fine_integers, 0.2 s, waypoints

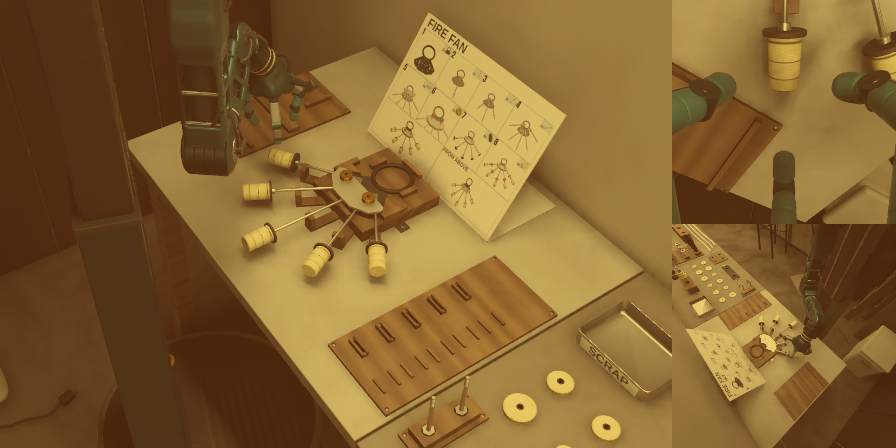R 237 238 131, 4 -2 -100, -92 -38 -3, 74, tips 0 -45 153, 39 23 152, -39 23 153. Base. Camera -49 -1200 1324, 20 67 -71, 96 -27 1
23663,23760,13113,-26095,17408,-766,7416,0,-4533,15258,3933,2271,15245,-3932,2270,15264,0,0,0

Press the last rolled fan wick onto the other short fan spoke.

done
